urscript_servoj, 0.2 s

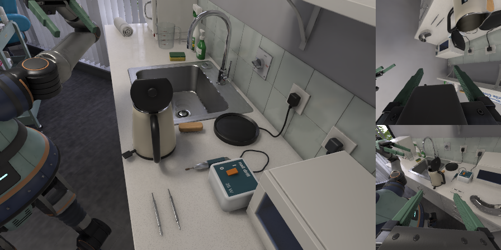R joints 90 41 -32 104 -57 87 10, 344 -76 1316, 2 85 -52, 95 -18 -25, 80. L joints 80 108 15 131 -45 93 47, 188 280 1328, 87 -22 -45, 18 98 -13, 80. Torso joints 351. Camera 667 -89 1516, -31 69 -66, 89 46 5
servoj([1.5763, 0.7152, -0.5611, 1.8174, -0.9876, 1.5236, 0.1676]) # right
rq_move(0) # right
servoj([1.3998, 1.8863, 0.2694, 2.2822, -0.7878, 1.6308, 0.8286]) # left
rq_move(0) # left
set_torso([0.351])

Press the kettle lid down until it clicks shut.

rq_move(51) # left
